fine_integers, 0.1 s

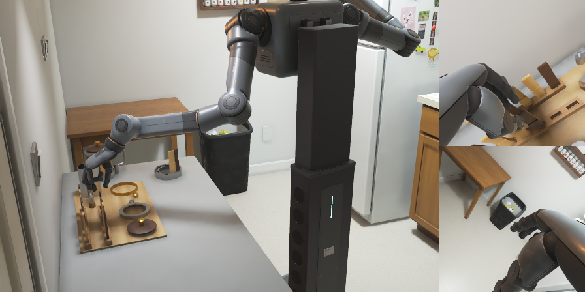R 374 -478 1343, 0 0 -100, 100 0 0, 96, tips 17 -13 122, 29 106 123, 6 107 125, -18 107 121. L 126 744 970, 0 0 -100, -19 -98 0, 20, tips 17 -28 124, 25 -65 125, 6 -66 125, -13 -40 67. Base. Camera -1295 1072 1603, 82 -45 -34, -49 -87 -3
37369,-47757,134251,-22211,-22210,-4,9600,1683,-1269,12194,2906,10596,12350,560,10699,12461,-1797,10678,12108,12551,74425,96976,-31269,2918,30,2049,1692,-2834,12377,2516,-6514,12473,560,-6552,12481,-1312,-4040,6666,0,0,0

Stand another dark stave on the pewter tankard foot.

37366,-47742,134260,-22207,-22208,3,9600,1682,-1267,12195,2905,10594,12350,560,10697,12462,-1797,10677,12109,12550,74361,96746,-31283,2911,29,2080,1700,-2793,12379,2540,-6517,12471,560,-6592,12482,-1316,-4039,6676,6,0,-4
